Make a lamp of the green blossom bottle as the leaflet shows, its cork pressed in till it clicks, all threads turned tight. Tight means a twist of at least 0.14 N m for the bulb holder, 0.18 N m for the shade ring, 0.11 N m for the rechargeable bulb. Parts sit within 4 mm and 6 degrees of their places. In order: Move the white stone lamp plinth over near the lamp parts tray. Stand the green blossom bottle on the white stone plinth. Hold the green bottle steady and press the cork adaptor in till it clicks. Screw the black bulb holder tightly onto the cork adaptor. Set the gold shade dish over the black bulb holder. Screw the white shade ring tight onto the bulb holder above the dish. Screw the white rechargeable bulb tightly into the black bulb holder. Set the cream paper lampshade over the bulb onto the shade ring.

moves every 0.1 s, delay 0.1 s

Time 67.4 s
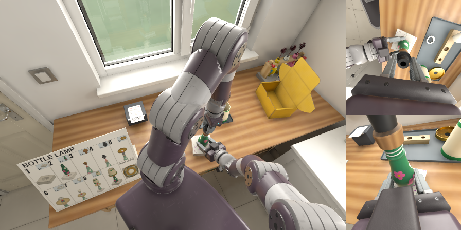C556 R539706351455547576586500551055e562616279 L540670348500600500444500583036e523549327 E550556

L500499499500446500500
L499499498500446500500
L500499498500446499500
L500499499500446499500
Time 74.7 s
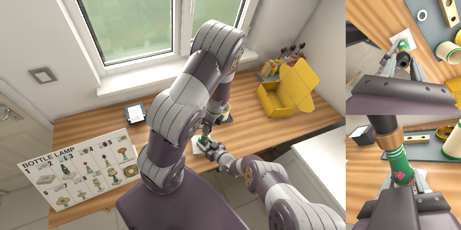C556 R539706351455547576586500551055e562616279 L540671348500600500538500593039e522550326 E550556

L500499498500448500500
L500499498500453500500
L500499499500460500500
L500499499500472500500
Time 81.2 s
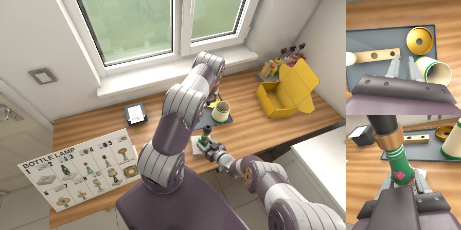C556 R539707350455547576586501550055e562617278 L547702415504591542600499492023e527592355 E550556

L503518528505503500500
L503511519504502500500
L503506512
L501503506502501499500
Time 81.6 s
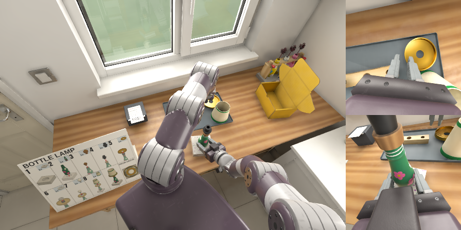C556 R539707350455547576586500550055e562617278 L548708424505589545599500488023e527602359 E550556

L500501502
L500499500501500500500
hold
L500499498
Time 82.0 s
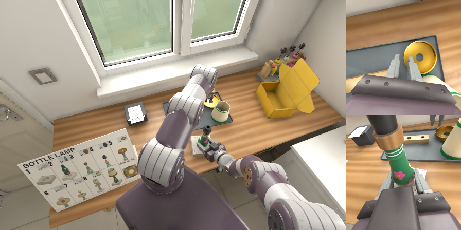C556 R539707350455547576586500550055e562617278 L548709426506588546599500488023e526603360 E550556

hold
hold
L502506502
L503513506
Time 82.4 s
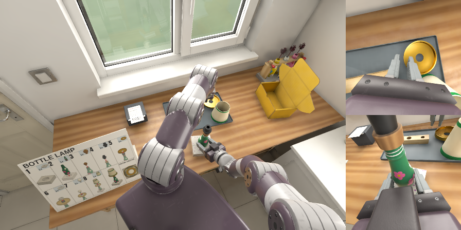C556 R539707350455547576586500550055e562617278 L549709426506588547599500488023e527605360 E550556

L503516508
L502516508
L501514506
L501509504
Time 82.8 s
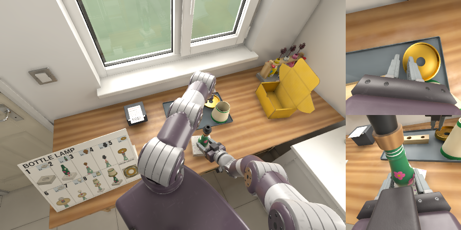C556 R539707350455547576586500550055e562617278 L550717430505589546599500488023e526615360 E550556

L500504501
L500500500
hold
L500499498500500500477
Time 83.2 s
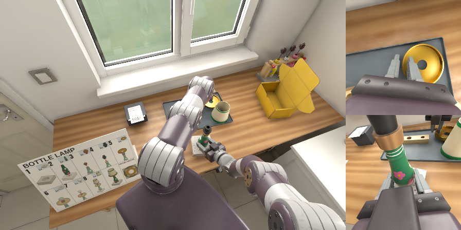C556 R539707350455547576586500550055e562617278 L550719431506588547599500488023e526618360 E550556

hold
hold
hold
hold
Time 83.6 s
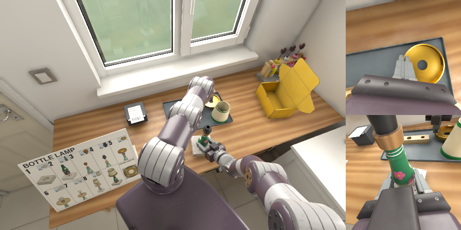C556 R539707350455547576586500550055e562617278 L550719431506588546599500488003e526618360 E550556

hold
L493487499500499500500
L486475499500497500500
L480462496500495500500
L477454491500493500500
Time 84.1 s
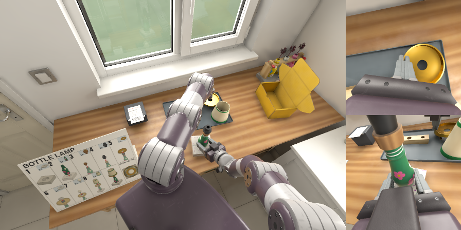C556 R539707350455547576586500551055e562617278 L545710431504588547600500492003e524607361 E550556

L479449480500491500500
L482449469500491500500
L486450462499492501500
L488453458499492501500
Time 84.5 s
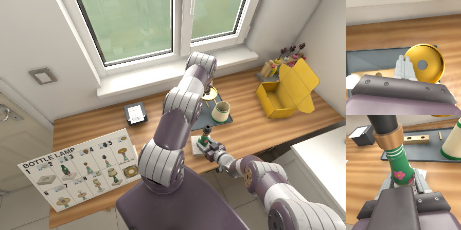C556 R539707350455546576586500551055e562617278 L538688421499588548600499504003e522581355 E550556

L490455456499491500500
L492457454499491500500
L492460451499492501500
L492463449499492501500
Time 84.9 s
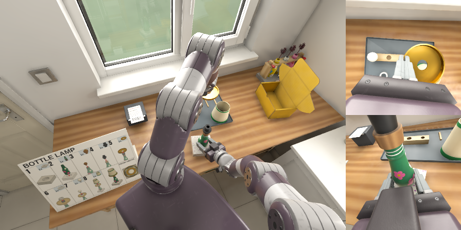C556 R539707351455546576586500551055e562617279 L535671404494588548599499515003e520560340 E550556

L491467447498492501500
L491472445498493501500
L491479442499494501500
L491486439499495500500
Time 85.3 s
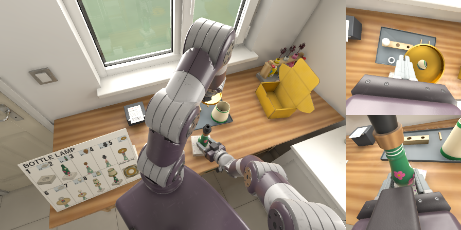C556 R539707351455546576586500551055e562617279 L531657382489588546597499525003e517546323 E550556

L491494439
L491500440
L493505448
L494508459499501500500
